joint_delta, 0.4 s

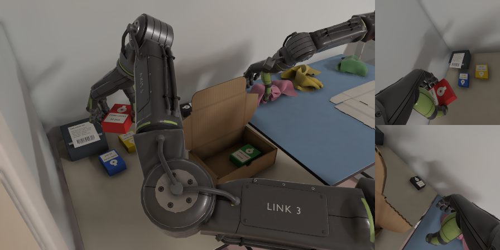R joints 104 50 -103 116 55 -76 83, 524 -206 130, 9 -2 -100, 98 -20 10, 72, tips 15 4 125, 21 91 125, 4 90 126, -13 91 122, -28 93 108. L joints 92 37 -65 80 52 -100 59, 612 272 247, 0 0 -100, -88 -47 0, 50, tips 15 -12 124, 21 -76 126, 4 -76 125, -13 -76 121, -28 -90 109. Torso joints 284. Base. Camera 121 574 616, 55 -60 -59, -75 -66 -3

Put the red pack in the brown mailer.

R498500499500498501501501t500500500i500500500m500500500r500500500l500500500 L515508485675566431610485t500486498i500509499m500503500r500502500l500500500 T501 B500500500
